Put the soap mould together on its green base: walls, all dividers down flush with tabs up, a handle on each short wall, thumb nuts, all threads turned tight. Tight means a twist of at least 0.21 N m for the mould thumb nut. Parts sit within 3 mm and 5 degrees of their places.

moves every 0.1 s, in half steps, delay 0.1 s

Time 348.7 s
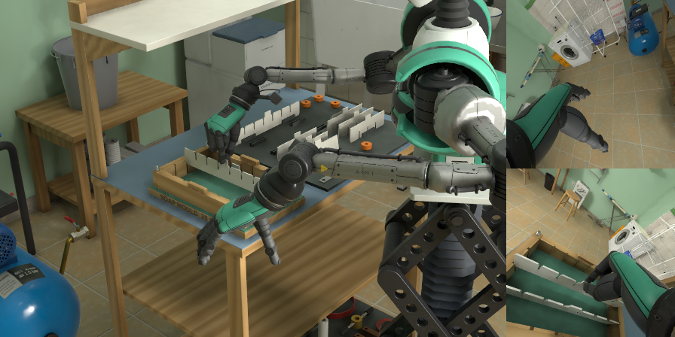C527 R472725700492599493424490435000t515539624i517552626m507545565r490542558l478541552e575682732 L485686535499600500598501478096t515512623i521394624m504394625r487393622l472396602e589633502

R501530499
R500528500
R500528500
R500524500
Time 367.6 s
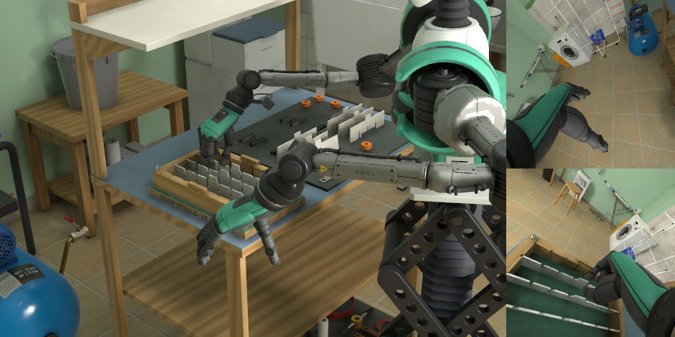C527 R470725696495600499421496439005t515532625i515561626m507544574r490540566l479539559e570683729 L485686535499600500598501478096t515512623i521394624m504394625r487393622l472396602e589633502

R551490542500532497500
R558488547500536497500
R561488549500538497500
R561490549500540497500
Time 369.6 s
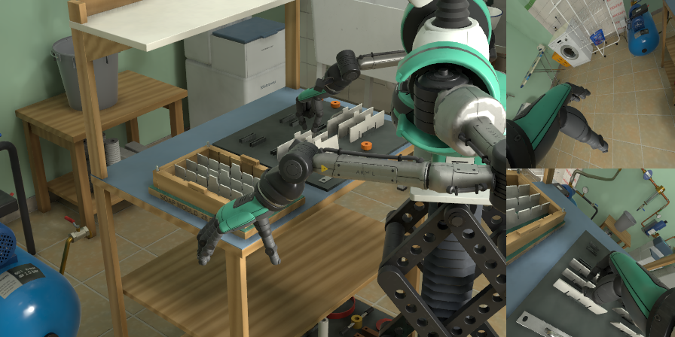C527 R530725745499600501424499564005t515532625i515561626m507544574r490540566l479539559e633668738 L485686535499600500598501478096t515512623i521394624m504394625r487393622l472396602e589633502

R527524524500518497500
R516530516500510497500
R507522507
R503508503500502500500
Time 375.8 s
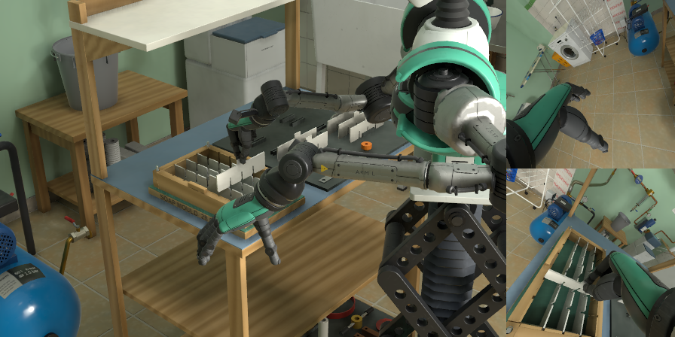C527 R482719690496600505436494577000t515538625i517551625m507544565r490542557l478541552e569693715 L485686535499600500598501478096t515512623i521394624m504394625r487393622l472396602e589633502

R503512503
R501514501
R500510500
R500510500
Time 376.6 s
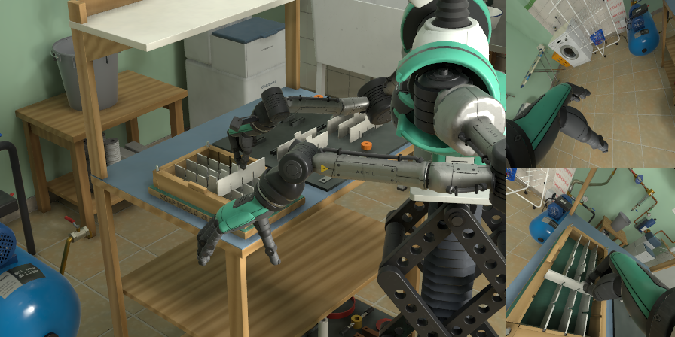C527 R483723690496600505436493577000t515538625i517551625m507544565r490542557l478541552e571694715 L485686535499600500598501478096t515512623i521394624m504394625r487393622l472396602e589633502

R500508500
hold
hold
hold
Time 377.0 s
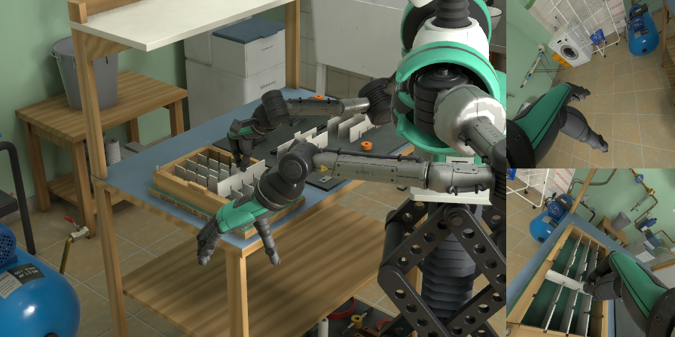C527 R483725690496600505436493577000t515538625i517551625m507544565r490542557l478541552e571694715 L485686535499600500598501478096t515512623i521394624m504394625r487393622l472396602e589633502

R501508501501498501500
R501520501
R501528501
R500530500
R500530500
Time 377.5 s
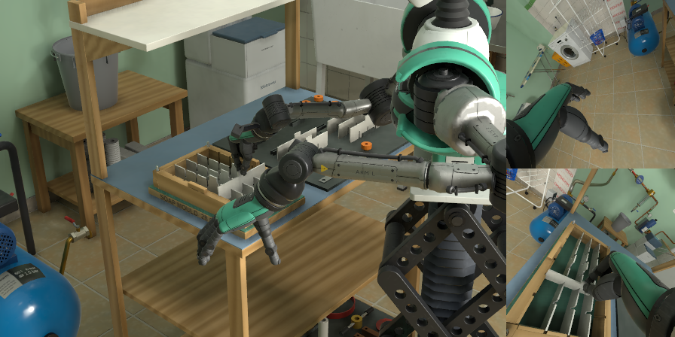C527 R483728690495600506436492576000t515538625i517551625m507544565r490542557l478541552e573695715 L485686535499600500598501478096t515512623i521394624m504394625r487393622l472396602e589633502

R500526500
R500516500501500501500
Rt502508497
Rt501503499i500499500
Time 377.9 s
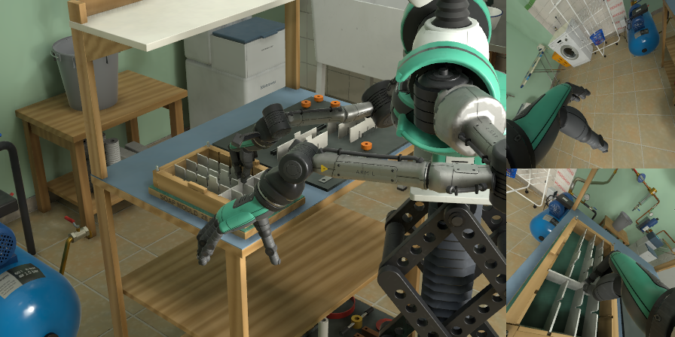C527 R483733690495600506436492576000t515538625i517551625m507544565r490542557l478541552e574696714 L485686535499600500598501478096t515512623i521394624m504394625r487393622l472396602e589633502

Rt500499500i500501500
Rt500499500i500502500
Rt500498500
Rt500498500i499504501
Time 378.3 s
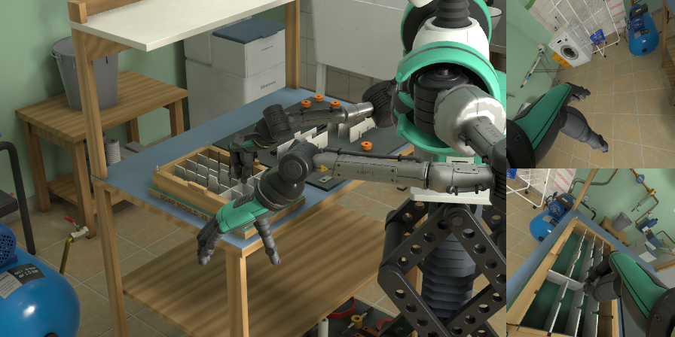C527 R483733690494600506436491576000t515536625i517551625m507544565r490542557l478541552e574696714 L485686535499600500598501478096t515512623i521394624m504394625r487393622l472396602e589633502

Rt500495500i498509501m500500502r500499501l500499501
R500502500t500491500i497519501m500499505r500498503l500499504
Rt501490500i499512500m500500506r501497504
Ri500503498m500500506r500499506
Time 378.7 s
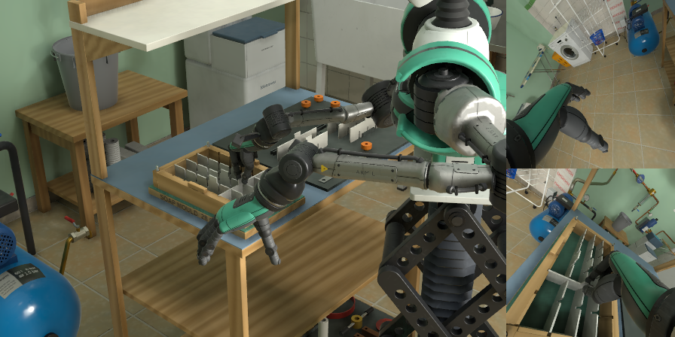C527 R483733690494600506436491576003t515533624i515559627m507544567r490541559l478540554e574696714 L485686535499600500598501478096t515512623i521394624m504394625r487393622l472396602e589633502

Rt500494500m500499503l500500502
Ri500498500m499500502r500501503
Rm499500502r500500502l500500502
Ri500499500
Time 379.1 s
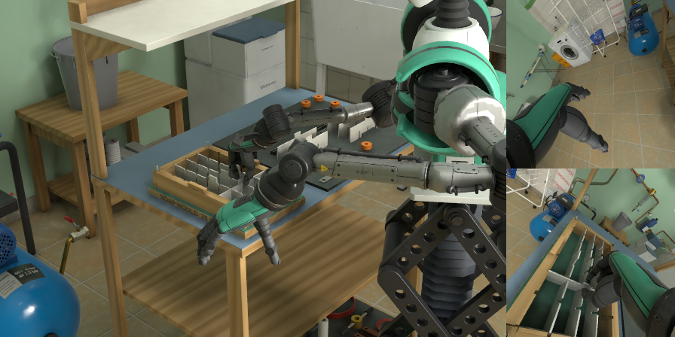C527 R483733690494600506436492576011t515527624i515562626m507543573r490540564l478540557e574696714 L485686535499600500598501478096t515512623i521394624m504394625r487393622l472396602e589633502

Rt500498501r500500501l501500501
Rt500499501
Rl501499501
Rt500500501
hold
hold
Rt500501500
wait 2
R501482501
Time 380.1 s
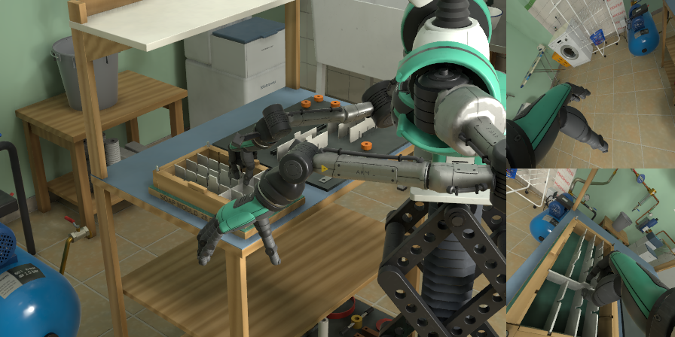C527 R483733690495600506435492576010t515528625i516561626m506543574r490540566l479539559e574696714 L485686535499600500598501478096t515512623i521394624m504394625r487393622l472396602e589633502

R503460506
R511446520500500500500t500502500
R524452535t500503500
R540466554499498499500t500504500
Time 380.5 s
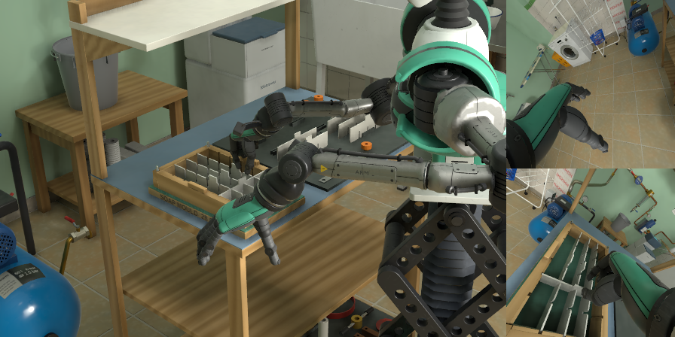C527 R484725693495600506436492576008t515529625i516561626m506543574r490540566l479539559e574695716 L485687535499600500598501478096t515512623i521394624m504394625r487393622l472396602e589633502

R550482569e554480559
R560488582497498497500
R564490592499498496500
R567494595
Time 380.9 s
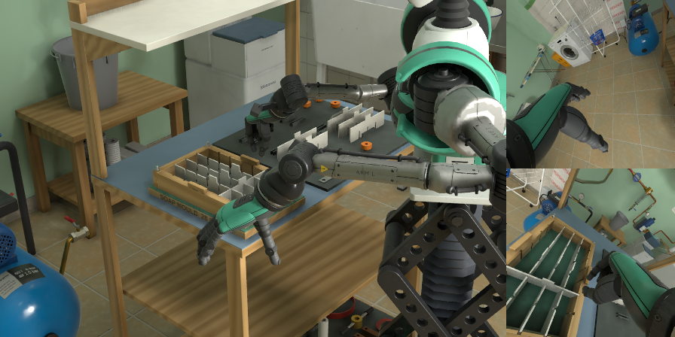C527 R495721708496600505434494575005t515532625i516561626m506543574r490540566l479539559e585691727 L485686535499600500598501478096t515512623i521394624m504394625r487393622l472396602e589633502

R567498595499498499500
R568502593497498497500e591422565
R567506592497498497500
R562510590499498496500
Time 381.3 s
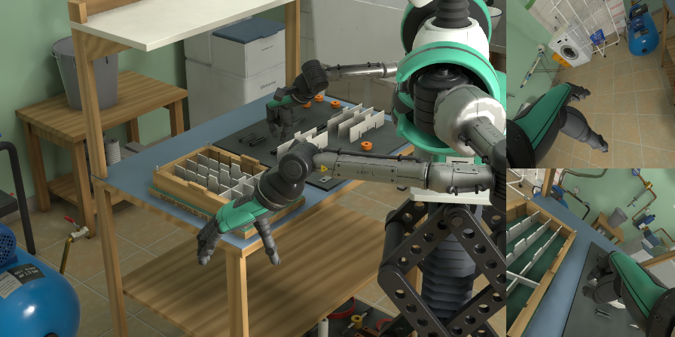C527 R509721727498600503433496574005t515533625i516561626m506543574r490540566l479539559e604679741 L485686535499600500598501478096t515512623i521394624m504394625r487393622l472396602e589633502

R560514585e561384547
R553516575499498499500e548402528
R544518564e557466497
R544518564499498499500e565512474
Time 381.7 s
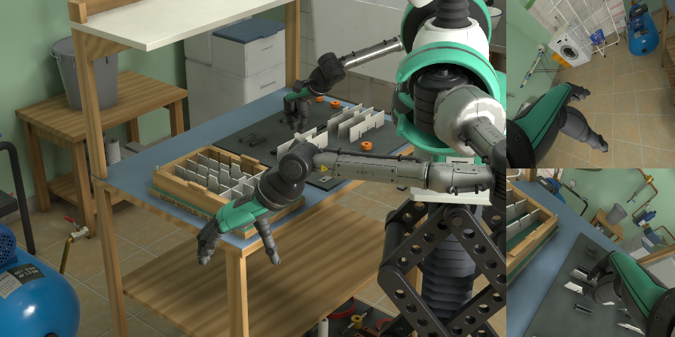C527 R521724744499600502432498573005t515533625i516561626m506543574r490540566l479539559e617657750 L485686535499600500598501478096t515512623i521394624m504394625r487393622l472396602e589633502

R548518568
R550518569500498497500
R538518552
R523520534
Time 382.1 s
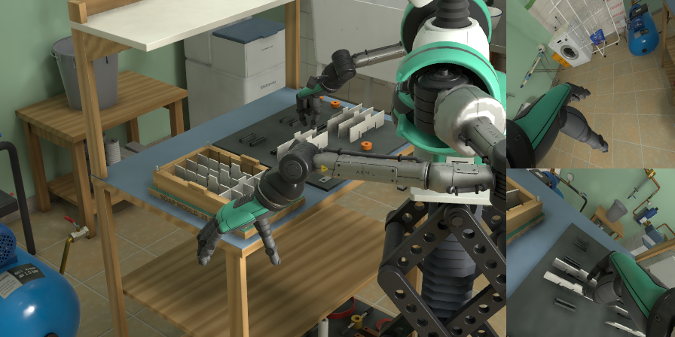C527 R531728757500600501431499572005t515533625i516561626m506543574r490540566l479539559e630660744 L485686535499600500598501478096t515512623i521394624m504394625r487393622l472396602e589633502

R510514516
hold
hold
hold
hold
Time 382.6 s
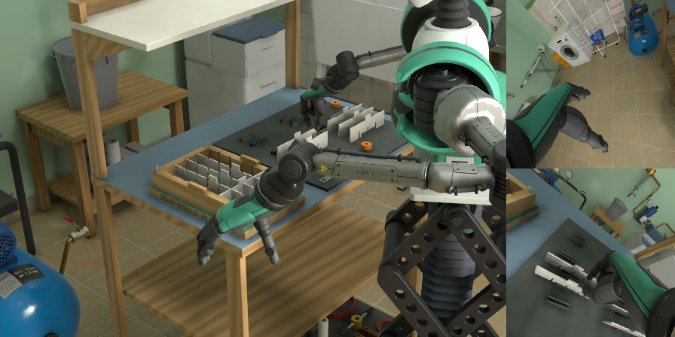C527 R533730760500600501431499572005t515533625i516561626m506543574r490540566l479539559e633661742 L485686535499600500598501478096t515512623i521394624m504394625r487393622l472396602e589633502

R500512494499502499500
R500526492
R500534494e489500506
R500536500500502500500
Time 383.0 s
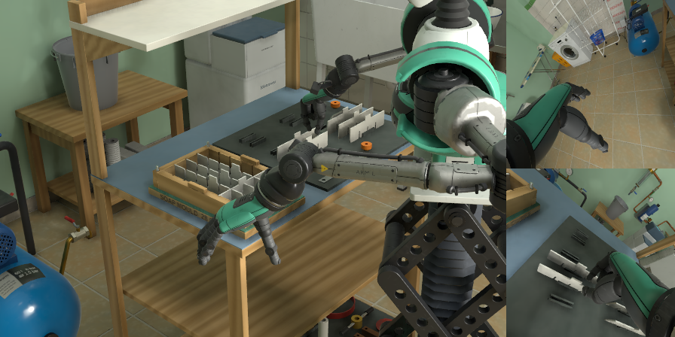C527 R533734759501600501431500573005t515533625i516561626m506543574r490540566l479539559e632661742 L485686535499600500598501478096t515512623i521394624m504394625r487393622l472396602e589633502

R500534500
R500528500
R501516499
hold
